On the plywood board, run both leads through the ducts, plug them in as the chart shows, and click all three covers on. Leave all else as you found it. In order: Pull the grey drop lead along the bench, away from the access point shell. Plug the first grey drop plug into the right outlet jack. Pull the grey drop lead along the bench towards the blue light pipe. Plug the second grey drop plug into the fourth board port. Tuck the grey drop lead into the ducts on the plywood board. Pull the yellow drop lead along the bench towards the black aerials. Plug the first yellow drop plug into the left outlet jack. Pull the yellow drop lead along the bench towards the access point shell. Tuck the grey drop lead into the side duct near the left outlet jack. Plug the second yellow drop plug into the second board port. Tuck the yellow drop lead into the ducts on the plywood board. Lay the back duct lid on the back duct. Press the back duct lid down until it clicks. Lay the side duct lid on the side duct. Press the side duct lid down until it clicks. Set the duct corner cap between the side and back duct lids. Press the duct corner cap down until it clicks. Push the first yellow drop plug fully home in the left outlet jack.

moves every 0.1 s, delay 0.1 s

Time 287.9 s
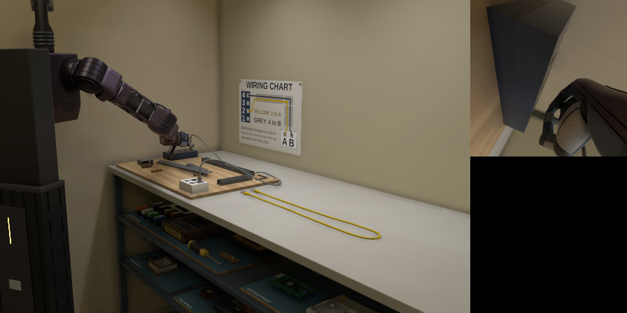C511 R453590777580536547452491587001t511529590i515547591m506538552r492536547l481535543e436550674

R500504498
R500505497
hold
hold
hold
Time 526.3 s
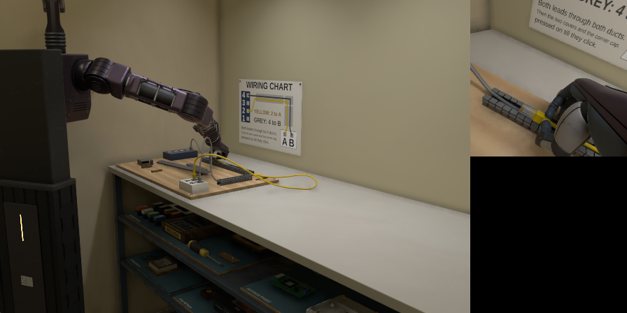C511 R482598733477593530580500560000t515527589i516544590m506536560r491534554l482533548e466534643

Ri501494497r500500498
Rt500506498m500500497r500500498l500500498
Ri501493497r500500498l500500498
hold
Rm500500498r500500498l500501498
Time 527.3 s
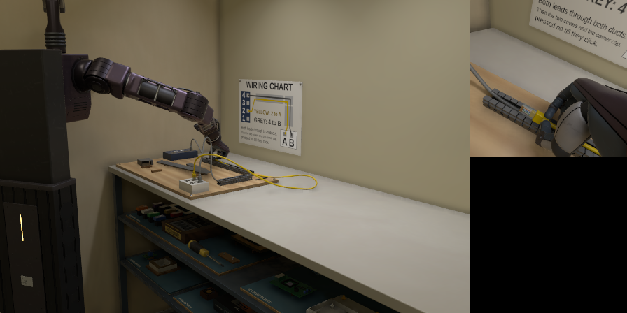C511 R482597733474593527580505560000t515528590i516543592m506537554r492534548l482534543e466533644

R499498500490500513500
R499499500490500514500
R499498500490500514500
R499498500490500513500
R498499500489500513500
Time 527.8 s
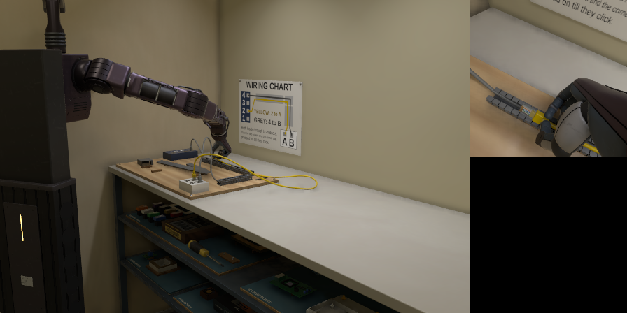C511 R481596733453587511575534557000t515528590i516543592m506537553r492535548l482535543e466531651

R499499500489500513500
R498499500492500511500
R498499500
hold
hold
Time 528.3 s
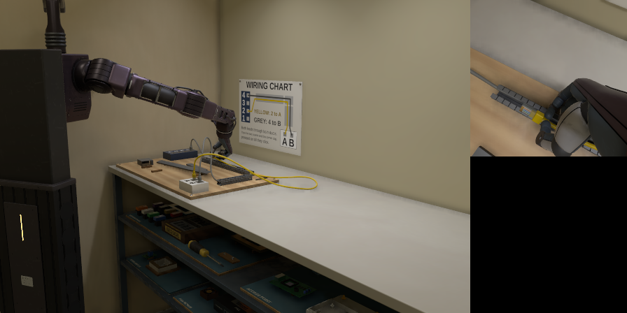C511 R480596733438578500568553551000t515528590i516543592m506537553r492535548l482535543e463533661

Ri501493495m500500499r500501499l500501500
R500500500498500501500
R500501500496500505500
R500501501494500508500t501509496i497493495r500501500
R500501501494500508500
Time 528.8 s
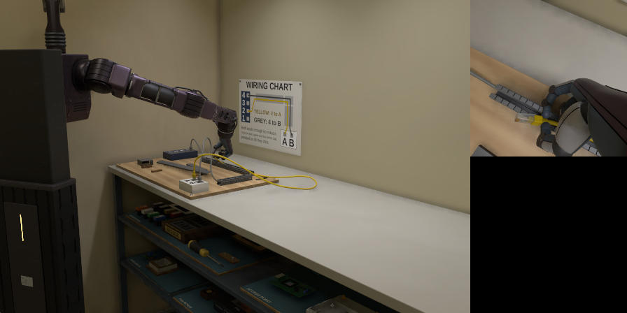C511 R481596732434575497565558549000t513527591i520542591m506537552r492536547l482535543e462533663

R499500501495500506500t504510496
Rt503509496i499494497
hold
hold
R499500499500500500500
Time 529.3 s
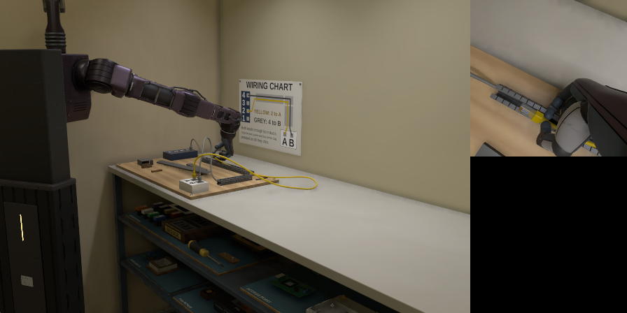C511 R481597733429570493560565545000t514528591i516543592m506537552r492536547l482535543e458533673

hold
hold
hold
Ri501494496m500500501
Rt501504498i500500498m499499504r500499503l501498502
Rt501500499i499507499m499499507r500498507l501498505
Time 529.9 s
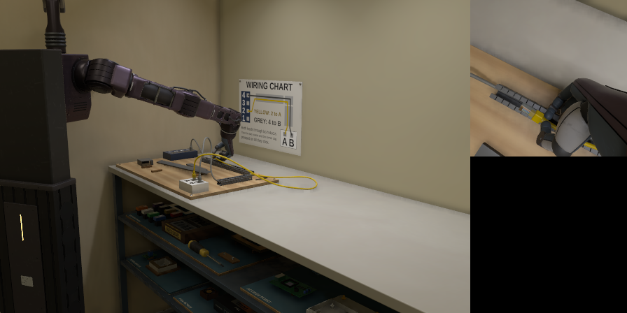C511 R481597733429570493560566545000t514528591i516543592m506537552r492536547l482535543e458533673

Rt501498500i499509500r500499505l501498506
Ri499509500
Ri499506501m500500502r500500502l500500503
Rm500500502
Ri499504502l500500501
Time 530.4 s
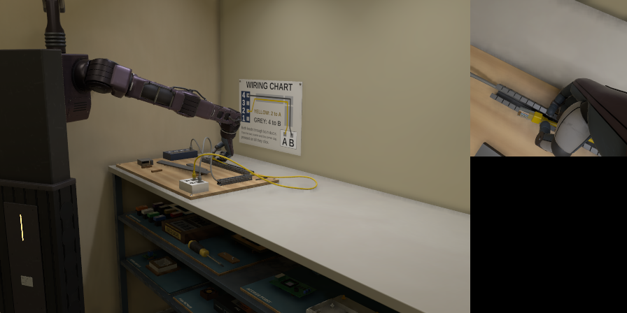C511 R481597733429570493560565546004t515527591i515550590m505536559r492535553l483533549e458533673

R499500499m500500502r500500501
Ri499504502
R499500499i499504502r500499501
hold
Ri499505503
R499498499503500497500t499496500i498510502
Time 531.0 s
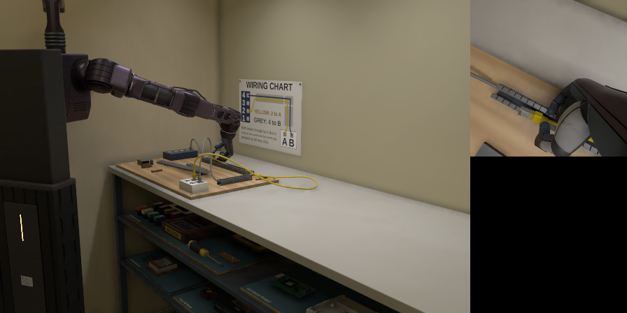C511 R481596733429570493560565546005t515526591i515551591m505536562r492534555l482533550e458533673

R499493500507500492500i498511502
R497491500512500489500i499510501
R495493501515499489500i500501500e514495462
R493496502516499490500i501496499
R494498502516499490500i501495499
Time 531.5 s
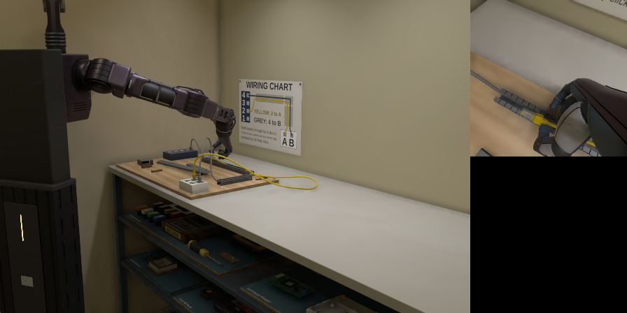C511 R480594734441581506569546556014t514522591i514562593m505536562r492533555l482533550e464532658

R495499502516499490500i500496499
R495499502516499490500
R495500502516500490500
R495500502517500490500
R496500501517499490500
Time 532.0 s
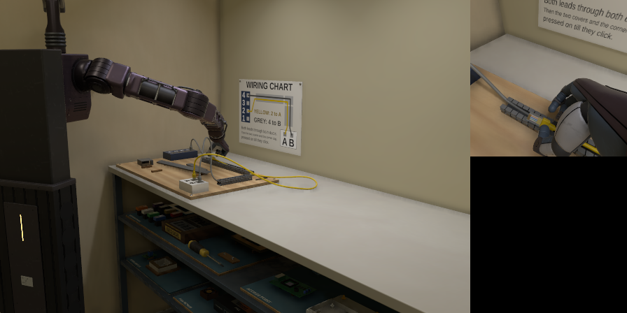C511 R479594735455585528574518565012t514522591i514557592m505536562r492533555l482533550e467532645

R497501500517499491500
R498501500517499491500
R498502500517499491500
R498502500517499491500
R498502500517499491500
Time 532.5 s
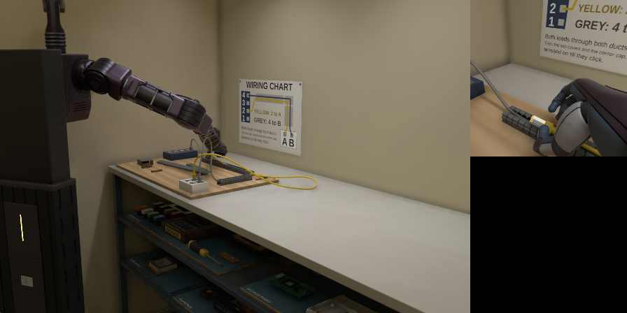C511 R478595737469578555572481567012t514522591i514557592m505536562r492533555l482533550e464539637

R500502499513500493500
hold
R500501500
R499501500500500499500
R499500500
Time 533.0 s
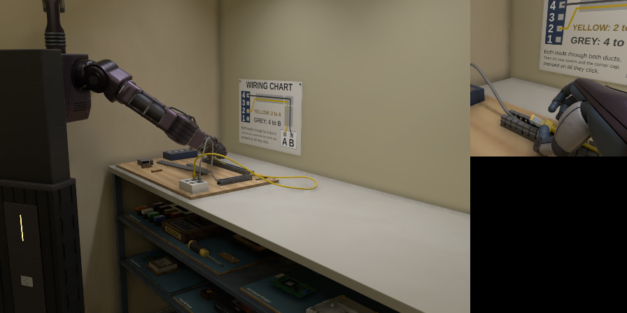C511 R479595737475571566570466563012t514522591i514557592m505536562r492533555l482533550e457551632

hold
hold
hold
hold
R499499501
hold
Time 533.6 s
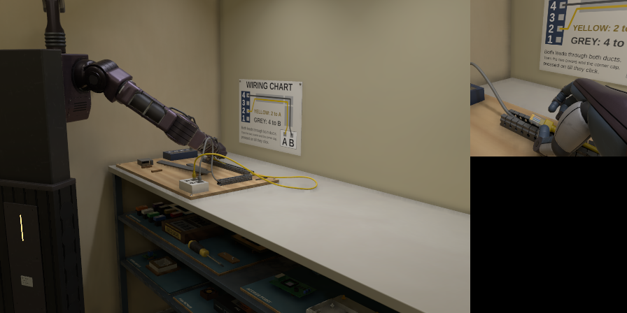C511 R479595737475571566569466563012t514522591i514557592m505536562r492533555l482533550e457551632

hold
hold
hold
hold
R499502500500501501500
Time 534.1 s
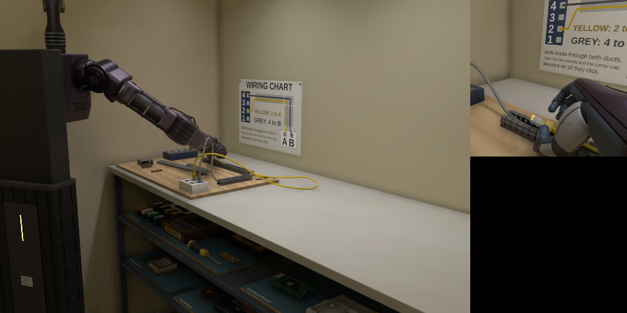C511 R479595737475571566569466563012t514522591i514557592m505536562r492533555l482533550e457551633

R499505500499502502500
R499506499499502502500
R500505500499502502500
R500503500
hold
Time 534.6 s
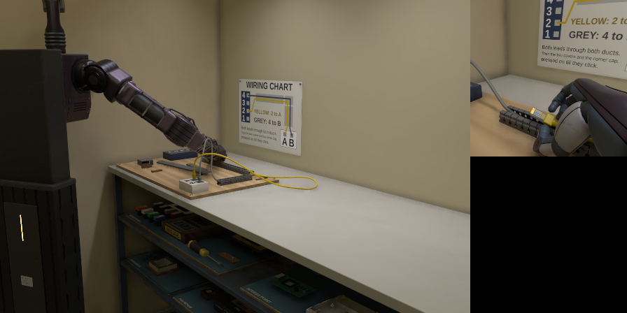C511 R479597737475571566572469562012t514522591i514557592m505536562r492533555l482533550e456552633

hold
R499500500
hold
Rt500499500i500496500
Ri501495500
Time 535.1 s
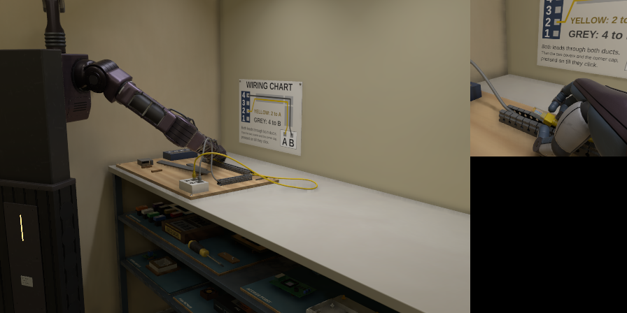C511 R479598737475571566572469561013t514522591i514557592m505536562r492533555l482533550e456552633

Ri501495500
Ri501495500
Ri500495500
Ri500495500
Ri500495500
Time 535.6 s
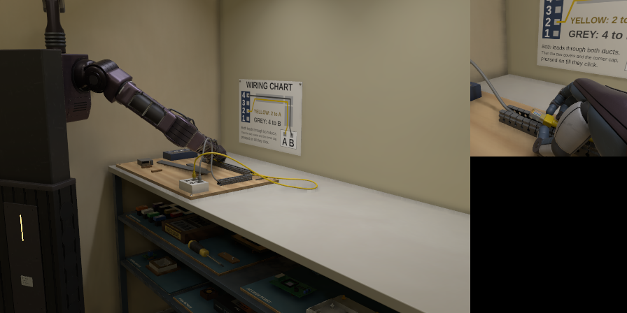C511 R479598737475571566572469561010t514521591i515549592m505536562r492533555l482533550e456552633

Ri501494500
Rt500503499i500498498
Rt500506498i501496497m500500499r500501498l500500498
Rt501509497i502493495m500500497r500500497
Ri501494497
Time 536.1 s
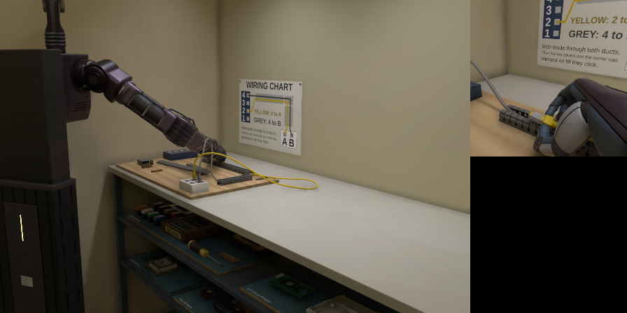C511 R479598737475571565572469562005t514523591i516546591m505536561r492534554l482533549e456552633

Rt501507497i501493497m500500497r500500498l501500498
Rm500500497r500500498
Rr500500498l501500498
Rm500500497r500500498l500500498
hold
Rm500500498r500500498l500500498
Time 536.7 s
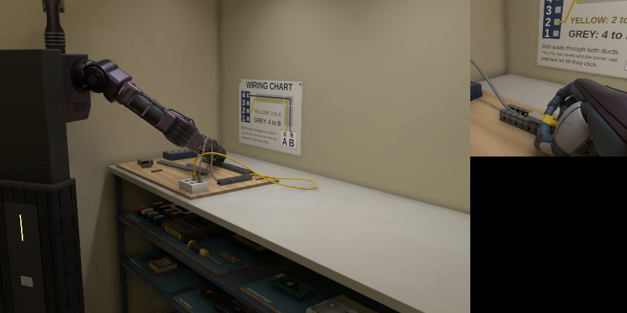C511 R479598736475571565572469562004t515524591i517546592m505536557r492534551l483533547e456552633

R499497503497501502500
R498494504492503505500m500501498r499501498l500501498
R498492505490504507500
R497493504489503507500
R497495502492502504500t500505497i500494496m500501499r500501499l500501499
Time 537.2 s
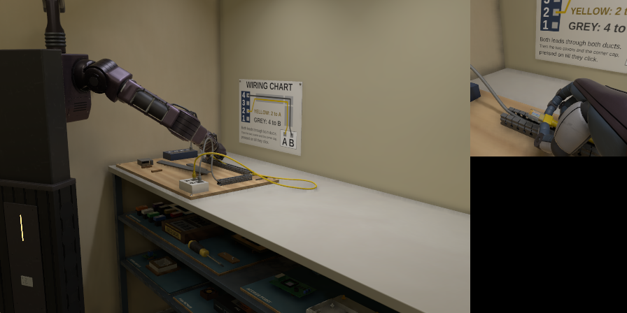C511 R478596738472576559577481561004t515525591i517546592m505537553r491534548l482534544e459548635

R498497500t500504498i500494497
Rt500502499i500496498r500501500
Rm500500502l500500501
Rm500499503r500500502
Ri501495497l500499502
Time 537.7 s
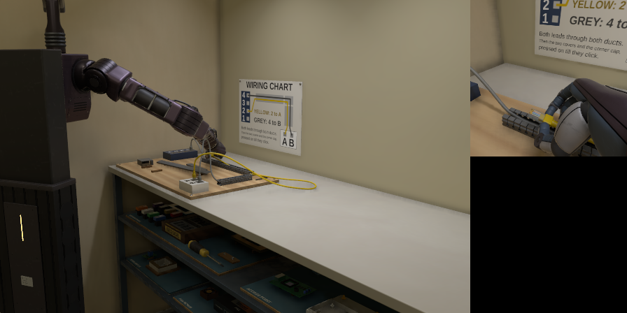C511 R478595738471578555578486561005t515525591i516546592m505538553r492535548l482535543e462544636

Rt500507496i502491494
Rt501512494i503487491
Rt501514493i503485490m500500499r500501499l500501499
Rt501515493i502484490m500501498r500501498
hold
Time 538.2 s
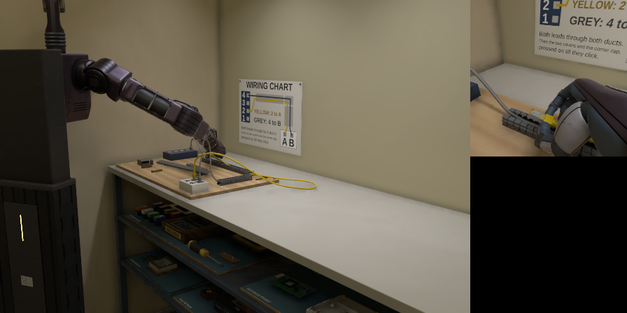C511 R478595738471578555578486561003t515526590i516546592m505537555r492536549l481535544e462544636

Rl500500499
Rm500500499
hold
hold
R491498504496496501500
R483497510491492502500
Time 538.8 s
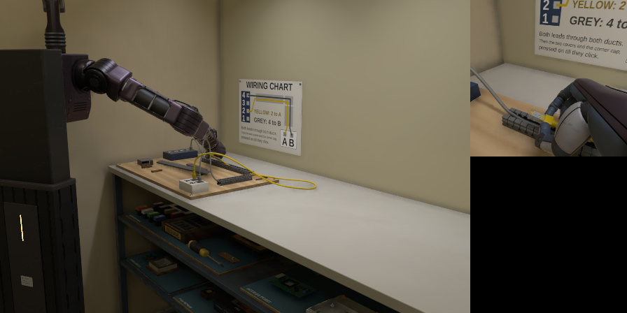C511 R477595738470579554578487562004t514526591i516546592m505538553r492536547l481535543e462544636

R478496513488490501500t502515492i504483488
R477497513487489501500t502519490i504481485
R475497513488487500500t502515492i504483487r500501499
R474496513490486499500t502517491i504482486
R473496513493485497500t502514493i503484488
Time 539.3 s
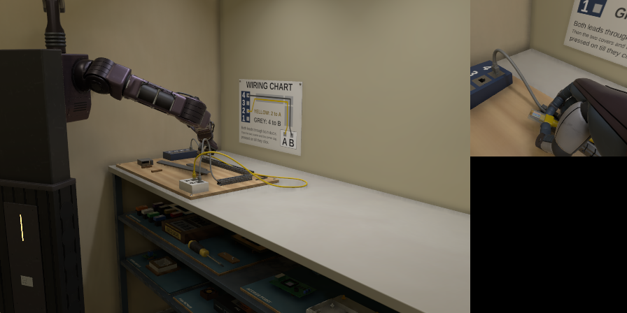C511 R466594744461587530564502577003t514526590i516545592m505538553r492536547l481535543e464537647

R472497512496484496500e498497518
R473498512497484495500e497498517
R474497512498484495500e496499518
R473497512498484496500
R474497511498485496500
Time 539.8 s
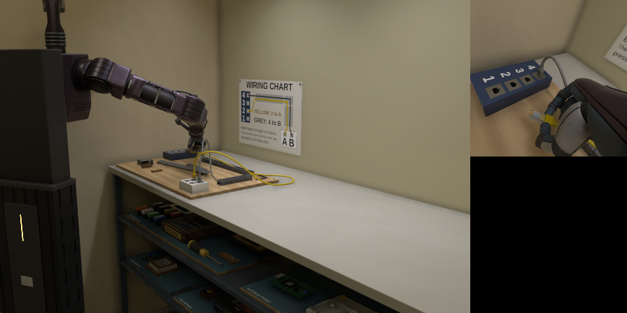C511 R452593750462592512539504592003t514526590i516545593m505538553r492537547l481535543e463536657

R481499508498489497500
hold
R498499500
hold
hold
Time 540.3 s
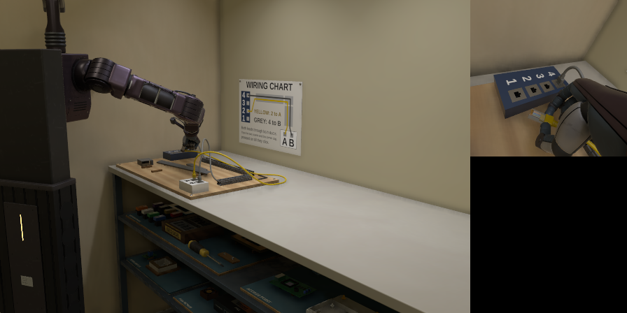C511 R446593753463593506528505596003t514526590i516545593m505538553r492537547l481535543e461537662

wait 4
R498499500500499499500
R493499504501493497500
R488498508502487496500
R485498510502484495500t502513494
R485497510501483495500
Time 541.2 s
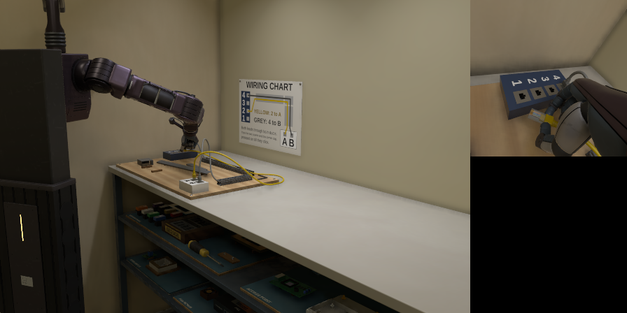C511 R445593754465594504521503598003t514526590i516545593m505538553r492537547l481535543e460537664

R484497510501483495500
R485498510502483495500
R485498511502483495500
R485497510502484496500
R490498506501490497500t500516493i504483486
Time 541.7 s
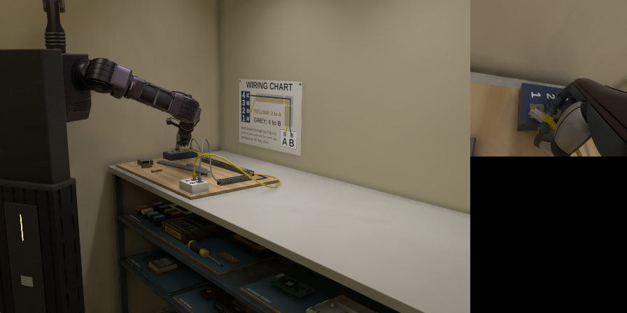C511 R438592759474596498491500600004t516525591i516545592m505538553r492537547l481535543e456538673

hold
R498499499500499500500t501519490i505481483
Rt501522488i506479481
Rt501524485i506477478
Rt502527483i507476475
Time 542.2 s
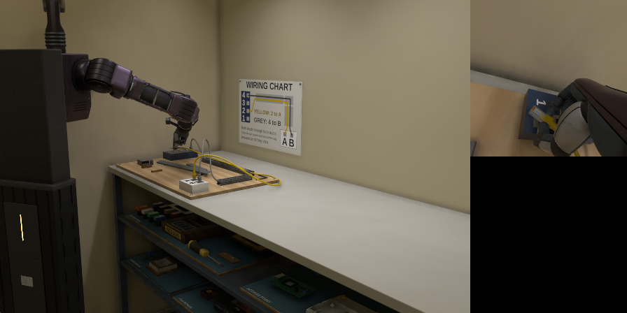C511 R435591761477597496479499598004t516525591i516545592m505538553r492537547l481535543e454538675

Rt503529480i508475472
R499499500t502528481
hold
Rt502526483i508473471
hold
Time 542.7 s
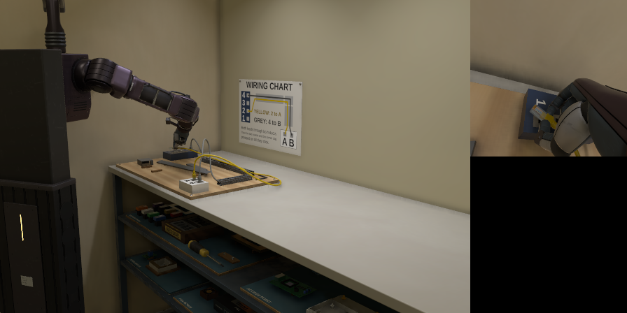C511 R435591761477597496479499598002t516527590i515546592m505538553r492537547l481535543e454538675

R498500500500500500500
R497500501499505505500
R496500501498510511500
R496501501498512514500
R496501502499513514500
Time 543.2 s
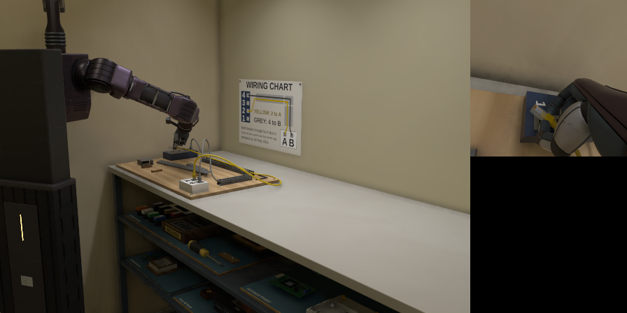C511 R434592761472596496484499599002t516527590i516546591m505538553r492537547l481535543e454539675

R495500503500514514500
R494500504500514514500
R494500506501514513500e501503495
R493499507502515512500e501504495
R493499507502516512500
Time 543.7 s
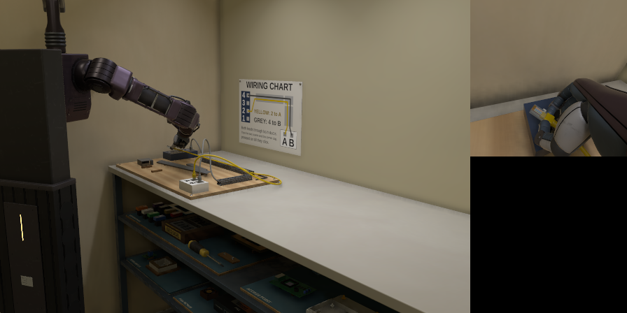C511 R431592764446584507512499599002t516527590i516546591m505538553r492537547l481535543e454542672

R493499506502515511500
R495499504502510507500
hold
R498500500t501524485i507474473
Rt500520489i506476478m500501499l500501499
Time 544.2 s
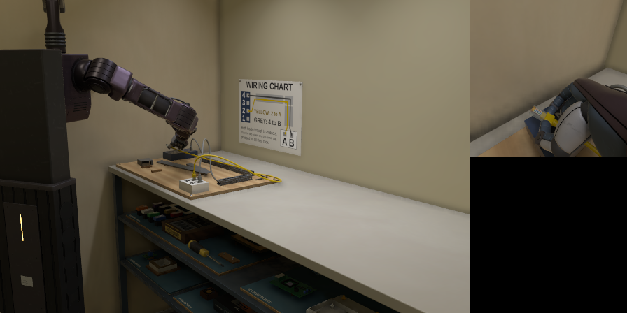C511 R429591767437574522532500595002t515528590i516546591m505538553r492537547l481535543e454544670

Rt500516493i505479483m500501498r499500499
Rt501513495i504482487
Rt503517491i504481486m500499500
Rt504517490i504484488m500500501
Rt504516491i503487490m500500501
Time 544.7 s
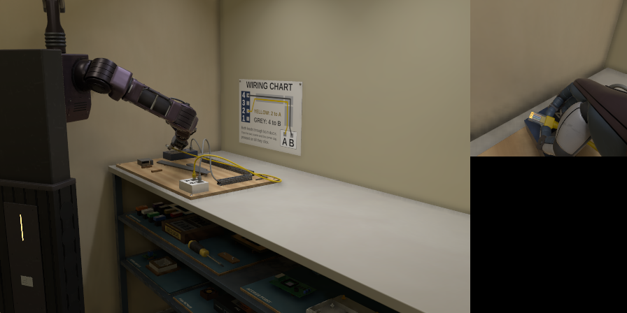C511 R429591767437574521532500595004t511524593i516543590m505538551r491537546l481536542e454544670

R497499501i503487491r500500501
R495499505
R493499509
R491499511t504518489i504485489l501499501
R491499511t504516491i503487491
